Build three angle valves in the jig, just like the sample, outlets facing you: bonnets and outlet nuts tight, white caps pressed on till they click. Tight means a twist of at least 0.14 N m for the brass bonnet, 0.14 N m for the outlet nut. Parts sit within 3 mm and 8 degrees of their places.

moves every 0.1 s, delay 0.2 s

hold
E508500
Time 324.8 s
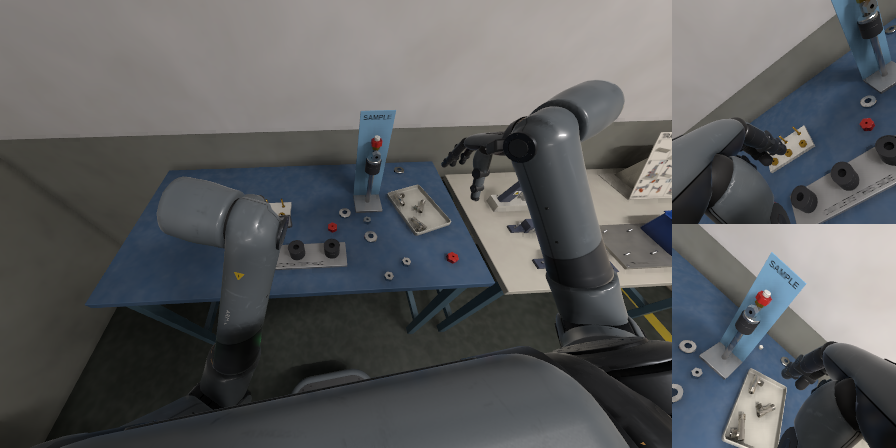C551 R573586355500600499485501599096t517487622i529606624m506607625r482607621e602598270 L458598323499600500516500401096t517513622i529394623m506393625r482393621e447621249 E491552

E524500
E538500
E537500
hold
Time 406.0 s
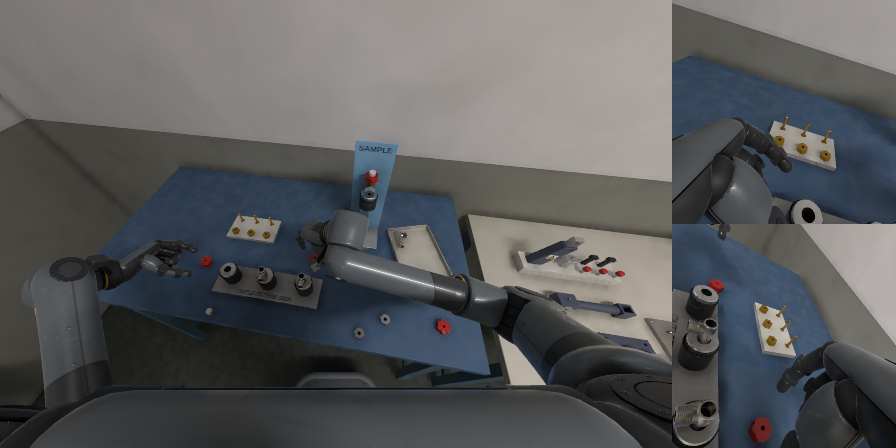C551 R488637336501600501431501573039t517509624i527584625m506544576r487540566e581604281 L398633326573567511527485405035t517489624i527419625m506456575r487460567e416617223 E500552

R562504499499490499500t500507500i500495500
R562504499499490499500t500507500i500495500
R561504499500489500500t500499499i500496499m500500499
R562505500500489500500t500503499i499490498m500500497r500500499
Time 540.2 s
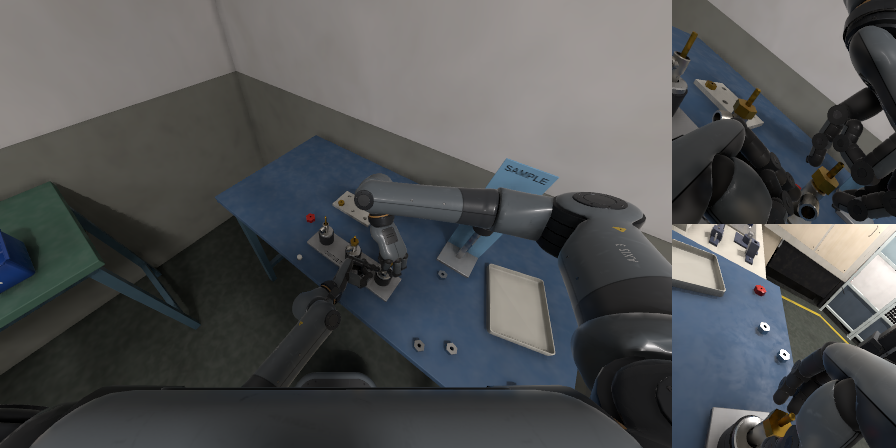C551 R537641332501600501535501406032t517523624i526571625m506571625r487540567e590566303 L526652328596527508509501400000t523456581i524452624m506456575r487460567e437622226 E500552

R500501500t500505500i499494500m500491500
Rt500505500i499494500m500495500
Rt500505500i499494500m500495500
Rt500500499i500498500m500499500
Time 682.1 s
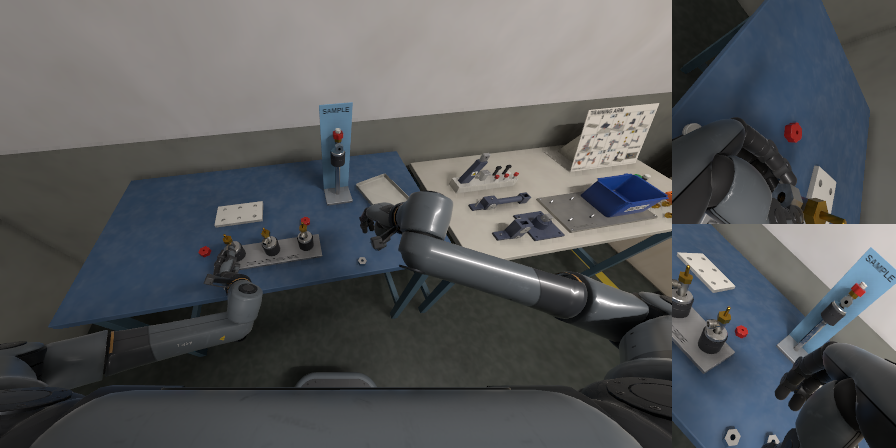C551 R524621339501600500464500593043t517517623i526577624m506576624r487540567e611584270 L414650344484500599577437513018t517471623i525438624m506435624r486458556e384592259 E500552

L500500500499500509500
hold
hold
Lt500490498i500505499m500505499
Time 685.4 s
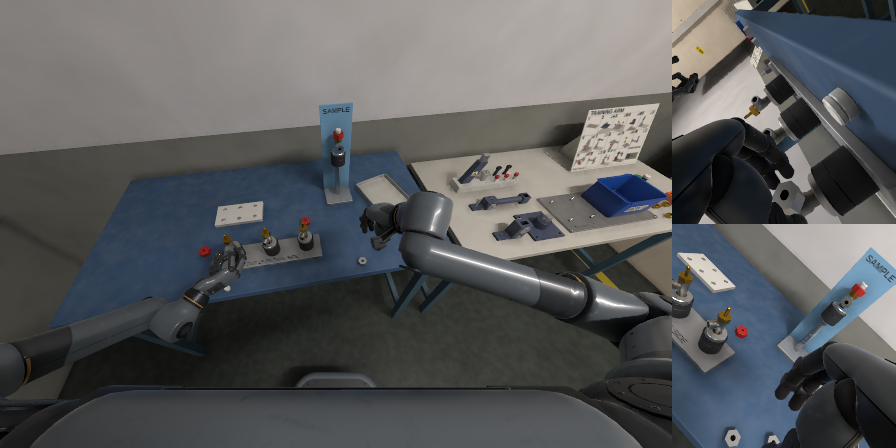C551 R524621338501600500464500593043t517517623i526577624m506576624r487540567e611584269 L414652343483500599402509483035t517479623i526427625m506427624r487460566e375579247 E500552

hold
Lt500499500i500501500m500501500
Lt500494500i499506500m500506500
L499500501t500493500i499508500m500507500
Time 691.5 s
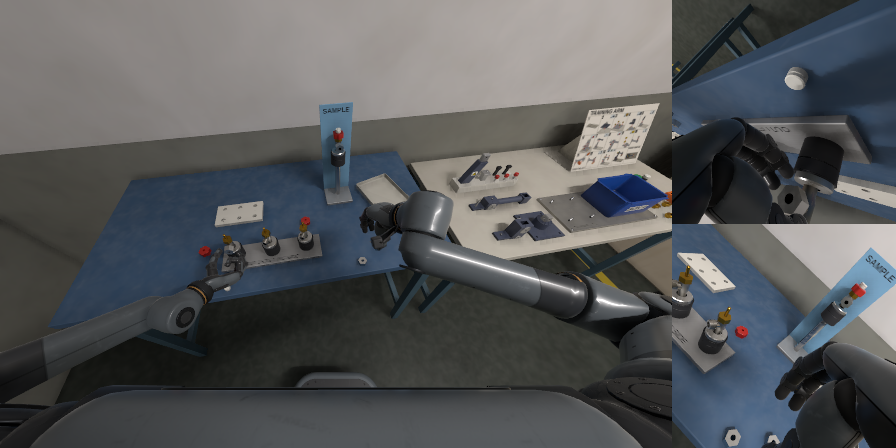C551 R524620339501600500464500593043t517517623i526577624m506576624r487540567e611584270 L414651342483499599426434487035t517478623i526427624m506427625r487460567e372573238 E500552

L500500503507500463500
L500501504508500455500
L501502505508500451500
L501501504507500460500
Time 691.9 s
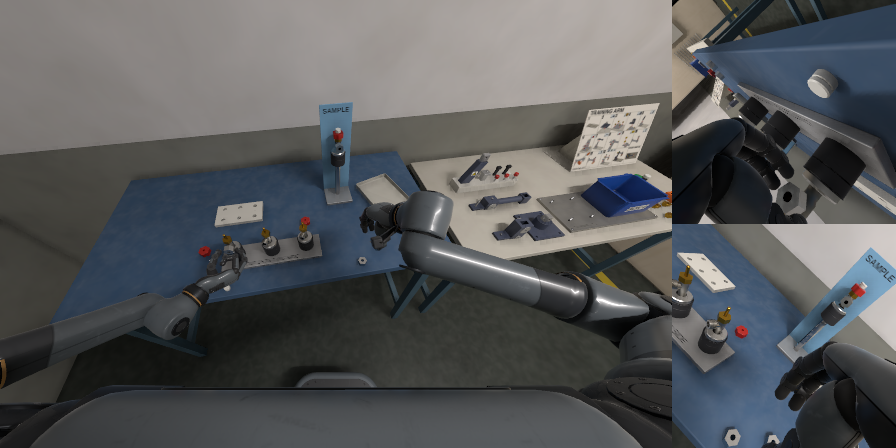C551 R524620339501600500464500593043t517517623i526577624m506576624r487540567e611584270 L413651343483499599405475483035t517479623i526427624m506427625r487460567e372572245 E500552

L501500501504500479500
hold
L500500500
hold
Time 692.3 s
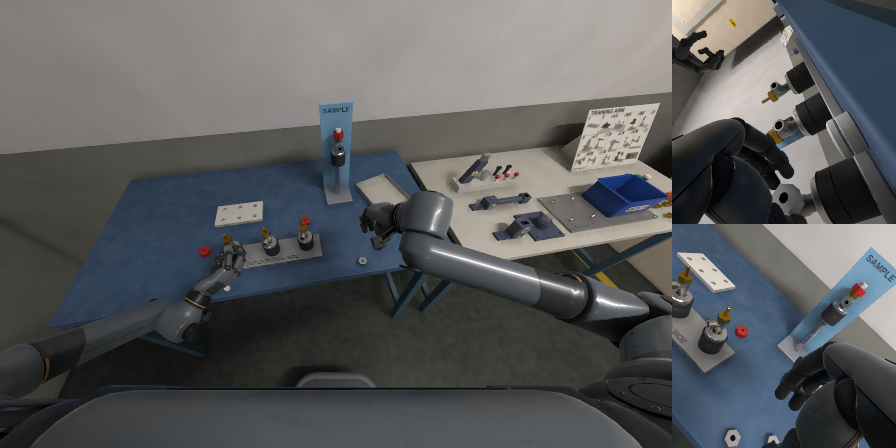C551 R524621338501600500464500593043t517517623i526577624m506576624r487540567e611584269 L414651344484500599404522484035t517478623i526427624m506427625r487460567e376582248 E500552

R500500500 Lt500496500i500504500m500505500
Lt500491500i499509500
Li499510500m500505500
Lt500497500i500504500m500505500
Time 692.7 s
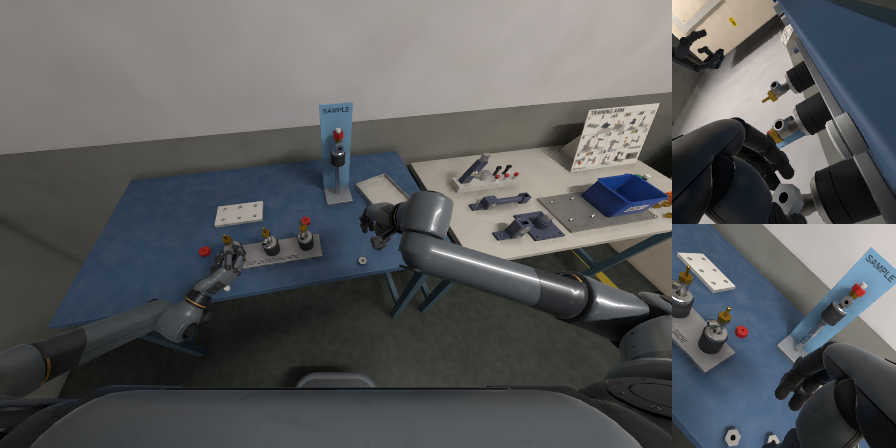C551 R524621338501600500464500593043t517517623i526577624m506576624r487540567e611584269 L414651344483500599404522484031t517477623i526429624m506430625r487460567e377583248 E500552

Lt500504500i500499500m500505500
Lt500498500i500501500m500501500
L499500500499500509500t501491498i500504499m500502498r500500498
L498500500495499529500t501489498m500501499r500500497
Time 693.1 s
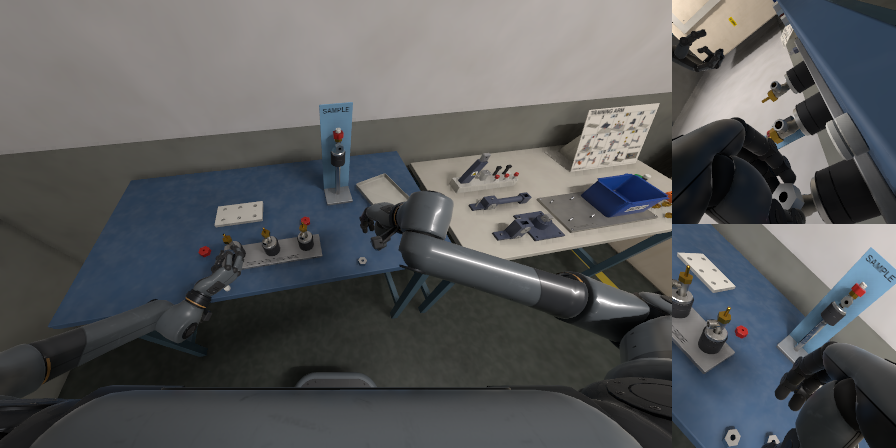C551 R524621338501600500464500593043t517517623i526577624m506576624r487540567e611584269 L414651344483500599404522484024t517475623i525434624m506435625r487460567e376583248 E500552

L498499500491499545500t500493498m500502499
L499499499490500551500t500493498i500504499m500504499r500500497
L500499499492501543500t500492498m500505498r500500497e495486487
L501499499495502526500t500490498i500505499
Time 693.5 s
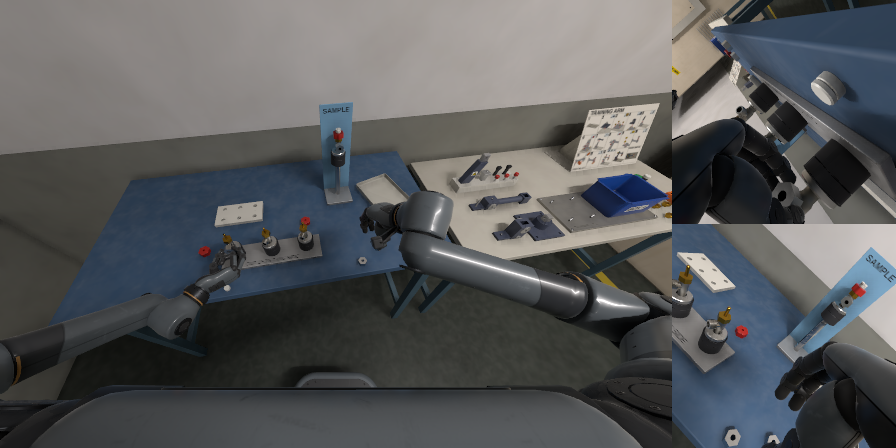C551 R524621338501600500464500593043t517517623i526577624m506576624r487540567e611584269 L413651344482499598405473482020t518471623i525435624m506433625r487460564e373575246 E500552

L500499500497501514500t500489497i500506499m500506498r500500497e501504490
L500499500498500510500t500488496i499507498
L500500500498500509500t500493498i500504499m500504498r500500497
L500500500499500509500r500499497
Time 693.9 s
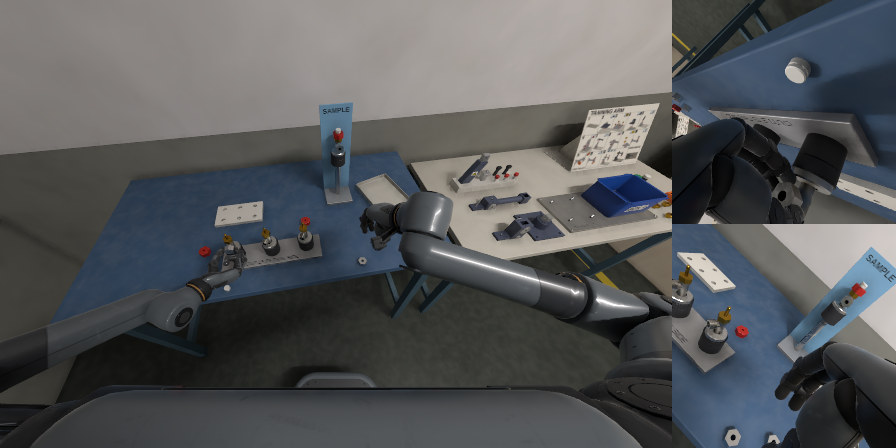C551 R524621338501600500464500593043t517517623i526577624m506576624r487540567e611584269 L413651344483500599422439487019t517470623i525436624m506434624r487460560e372572241 E500552

L500500500499499509500t500492498m500505498
L499500500498500510500t500490497i500505498r500499499
L499500500498500510500t500488496i500506498m500506498r500499499
L499500500499500510500r500498499e513523477
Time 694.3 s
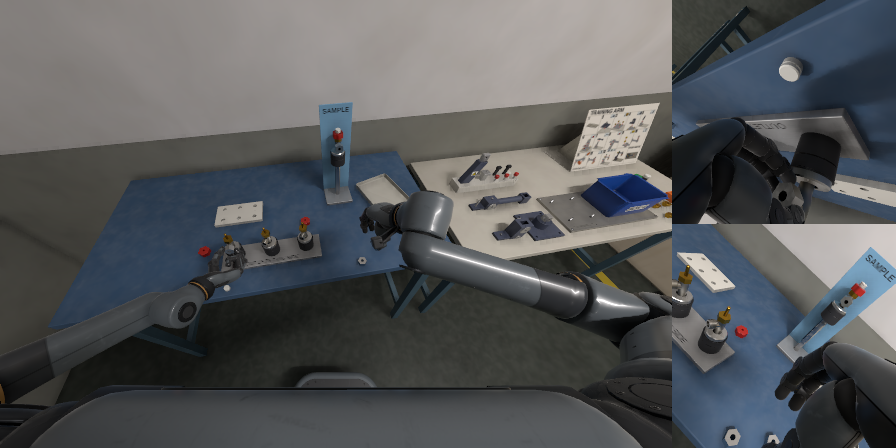C551 R524621338501600500464500593043t517517623i526577624m506576624r487540567e611584269 L413651344483500599431429488019t518471623i525436624m506434624r487459557e373576237 E500552

L499499500499500510500t500488497e515523478
L501498501499500512500
L501499500498500517500
L499500500496500521500
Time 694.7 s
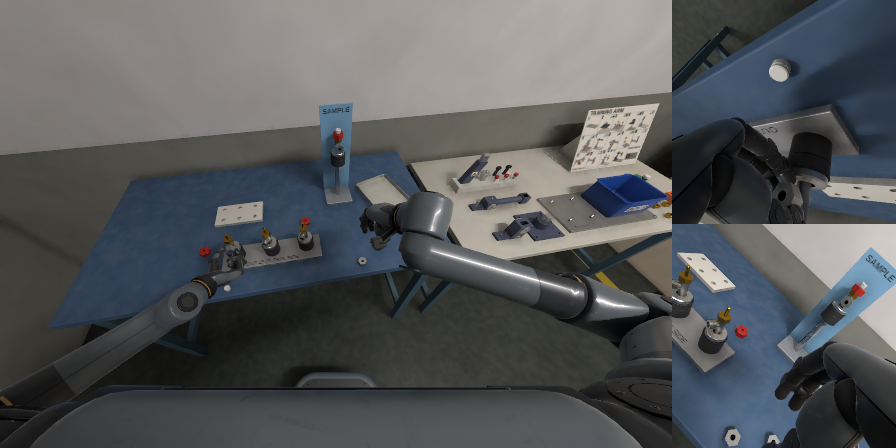C551 R524621338501600500464500593043t517517623i526577624m506576624r487540567e611584269 L414651344484500599442419490019t517470623i525436624m506434624r486457556e378584228 E500552

L499500500496500522500
L499500499496499522500
L499499499495499530500
L499499500493500542500
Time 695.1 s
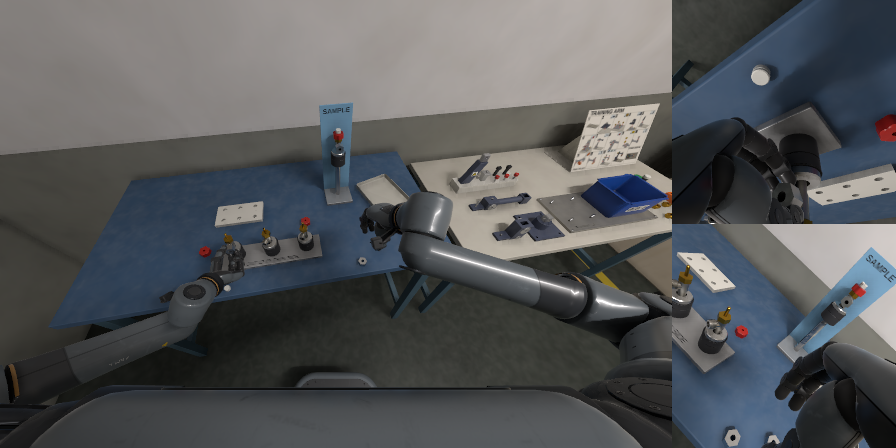C551 R524621338501600500464500593043t517517623i526577624m506576624r487540567e611584269 L413651345484499599469405494019t517470623i525437624m506434624r486457556e373577239 E500552

L500499500491500550500
L501499500490499552500
L501499500490499552500
L502499501490499551500
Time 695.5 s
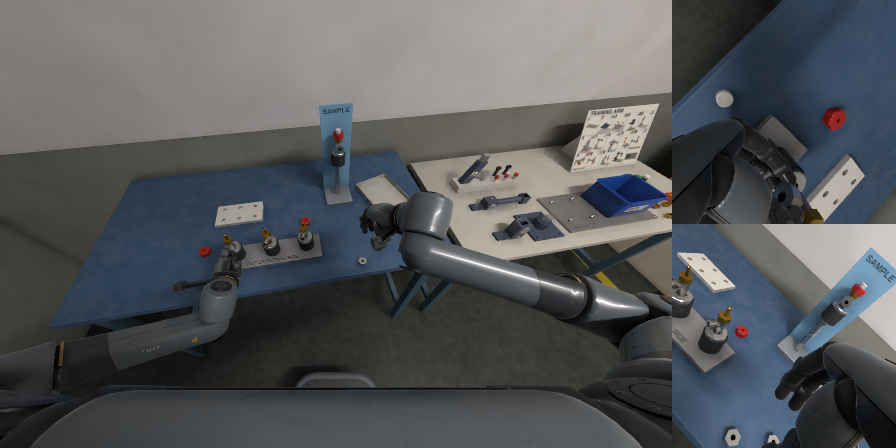C551 R524621338501600500464500593043t517517623i526577624m506576624r487540567e611584269 L413650345484499599531405504019t517471623i525437624m506434624r486457556e376581250 E500552

L502500501491500551500
L501500501491500551500
L501500501494500536500
L501500501498500516500
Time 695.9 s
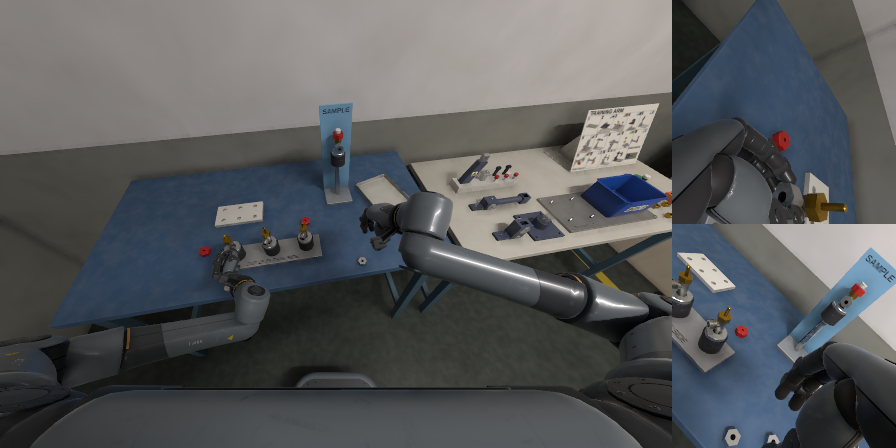C551 R524621339501600500464500593043t517517623i526577624m506576624r487540567e611584270 L414650345484501599588455515019t518471623i525437624m506435624r486457556e386593260 E500552

L500500500t499487496
hold
L500500501501500500500t499488497i500505499
Lt500495499i500502500m500502500
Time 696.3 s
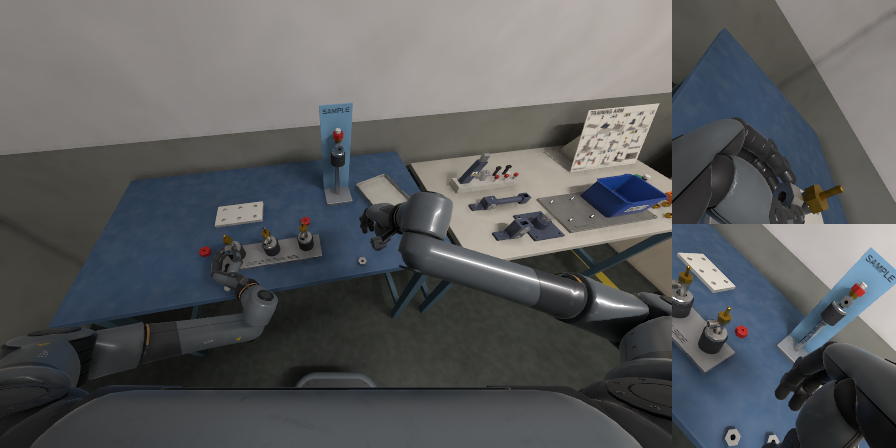C551 R524621339501600500464500593043t517517623i526577624m506576624r487540567e611584270 L414650345483501599596477517019t518471623i525437624m506434624r486457556e390597264 E500552

L500500500t500501500i500499500m500499500
Lt500501500
Lt500502500i500498500m500498500
L500499499504500485500t500502500i500498500m500498500
L499499496507500464500t500504500i500496500m500496500
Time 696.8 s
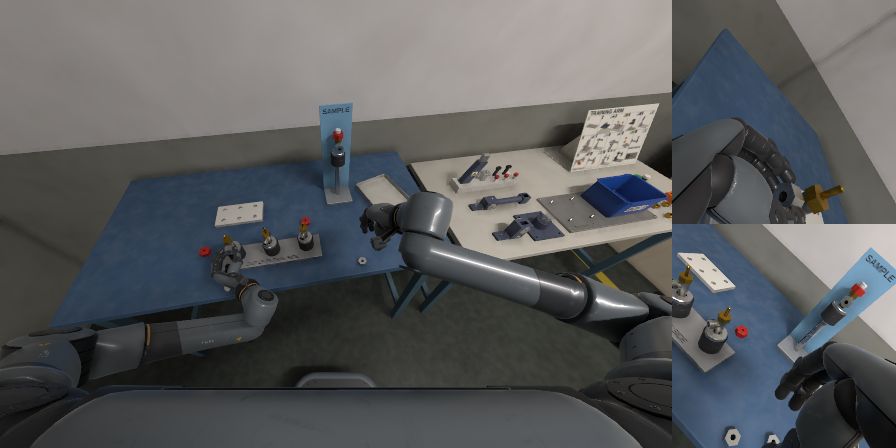C551 R524621338501600500464500593043t517517623i526577624m506576624r487540567e611584269 L414650344483501598596477517022t518472623i525435624m506433624r486457556e390597264 E500552

L499499494509500453500t499505500i501494500m500496500r500502504
L499498494510500450500i501494500m500496500r500501505
L499499496510500450500t499503500i500496500r500501505
L499500499509500450500r500501506
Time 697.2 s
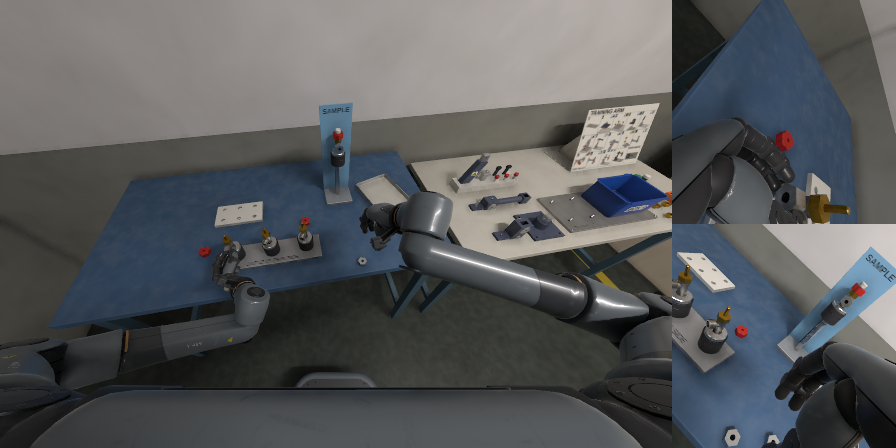C551 R524621338501600500464500593043t517517623i526577624m506576624r487540567e611584269 L414651343483500599576436513029t518476623i526431624m506430624r486457557e384592258 E500552

L499500501509501450500
L499500501510501450500r500501504
L500501499508501458500
L499501499505501470500
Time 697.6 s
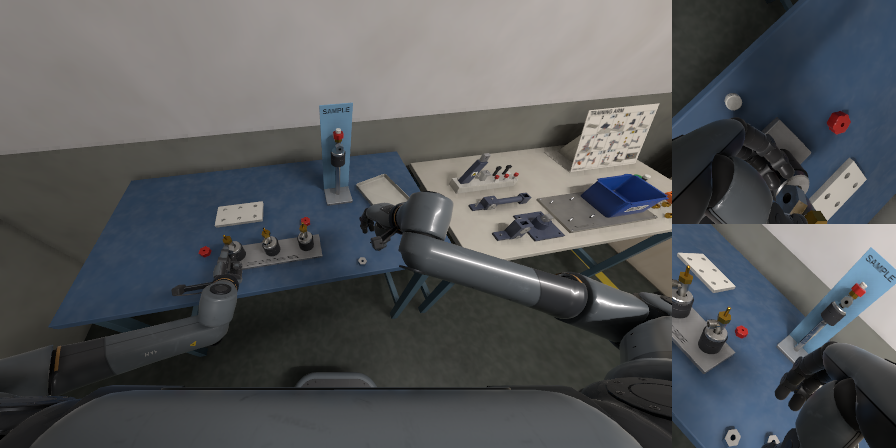C551 R524621338501600500464500593043t517517623i526577624m506576624r487540567e611584269 L414650342483499598510400501035t517479623i526427624m506427624r487459564e375579247 E500552

L499501500504501477500r500500501e500500484
L500501501505501479500
L500501500505501479500e506512478
L498502499503500481500
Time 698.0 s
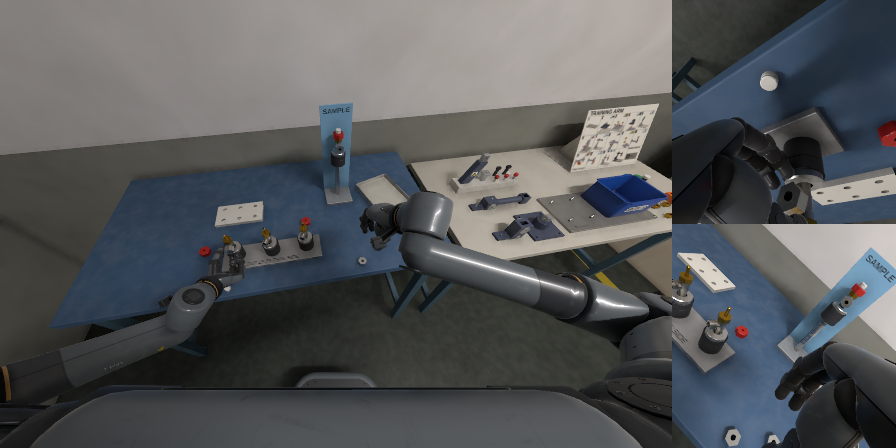C551 R524621338501600500464500593043t517517623i526577624m506576624r487540567e611584269 L414650342483500599459409493035t517479623i526427624m506427624r487460566e373575238 E500552

L497503500502500484500
L498501501503500485500
L500501502503501484500
L501501502503501483500
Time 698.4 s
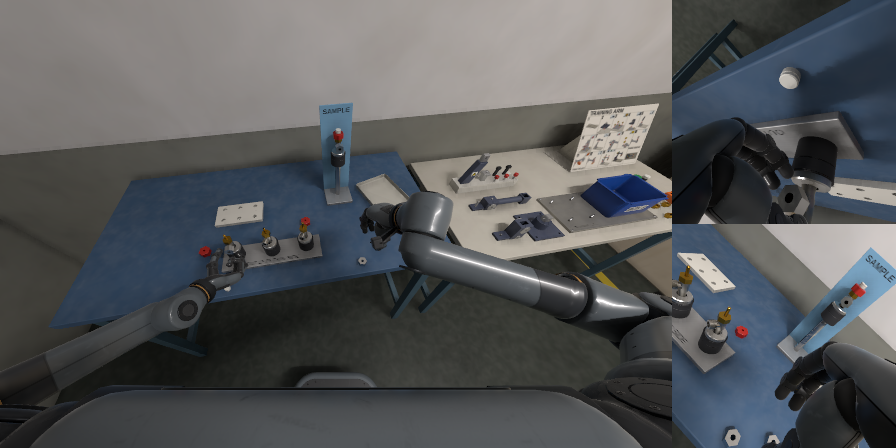C551 R524621339501600500464500593043t517517623i526577624m506576624r487540567e611584270 L414651342483500599435425488035t517479623i526427624m506427624r487459567e374577234 E500552

L500500501503500482500e497490519
L499500501505500472500
L499500503507500460500
L500501504508500453500
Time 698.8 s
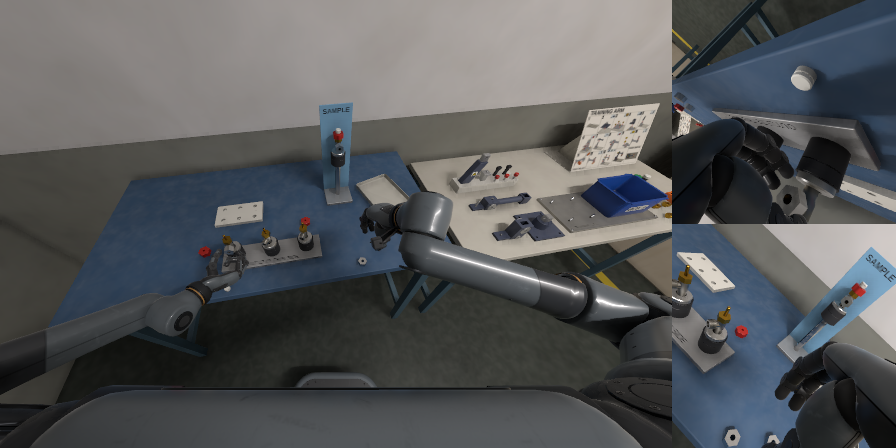C551 R524621338501600500464500593043t517517623i526577624m506576624r487540567e611584269 L414651342483499599418445486035t517479623i526427624m506427624r487459567e372571242 E500552

L501501505509500451500
L501501503506500465500
L501501500503500486500
hold
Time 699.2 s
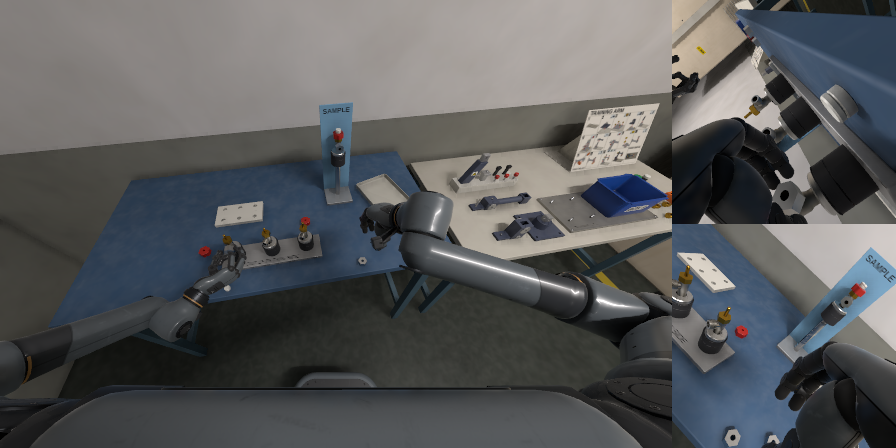C551 R524621338501600500464500593043t517517623i526577624m506576624r487540567e611584269 L414652344483499599402509483035t517479623i526427624m506427624r487459567e375579248 E500552

L500500500500499500500
L500500501
Lm500501500
Lt500494500i499505500m500506500
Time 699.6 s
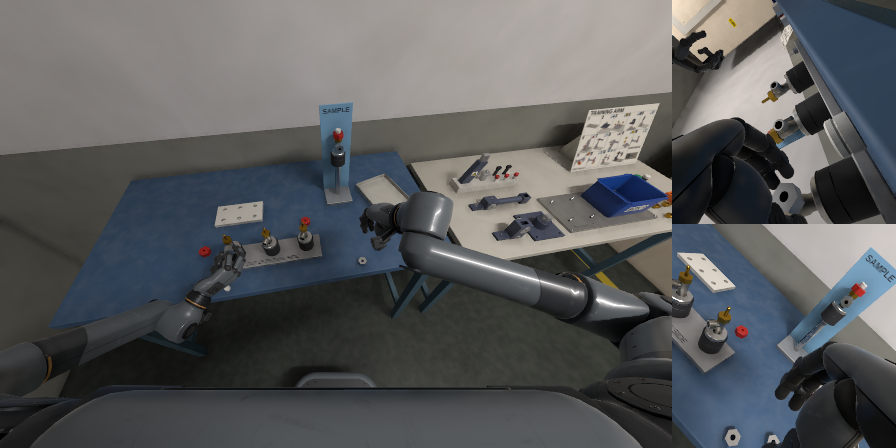C551 R524621338501600500464500593043t517517623i526577624m506576624r487540567e611584269 L414652344483499599404522484035t517479623i526427624m506427624r487459567e376583248 E500552

L499499500t500490500i499510500m500510500
L499499500501500500500t500495500i500501500m500501500
Lt500501500i500499500m500501500
Li500503500
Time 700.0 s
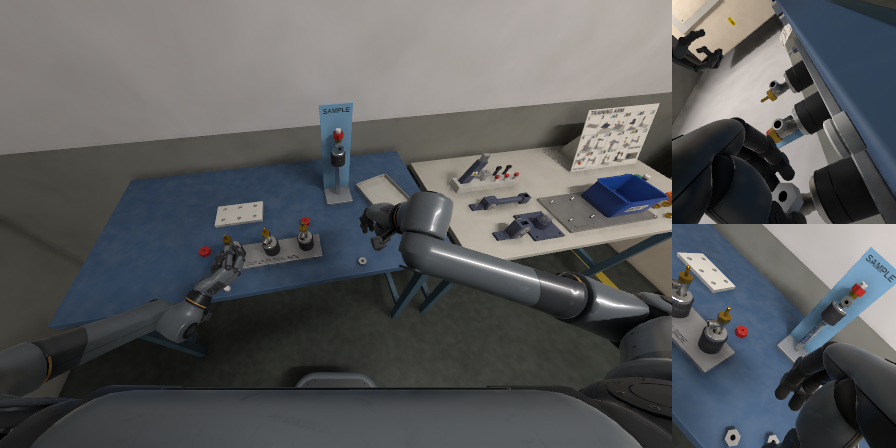C551 R524621338501600500464500593043t517517623i526577624m506576624r487540567e611584269 L414652344483500599404522483026t517474623i526431624m506432624r487459567e377582248 E500552

L500500500500500501500i500504500m500500501
L500500500497500516500m500499500
L499500501493499538500t500496500m500502500
L498499500491499549500t501486497i500505498m500507497r500500498
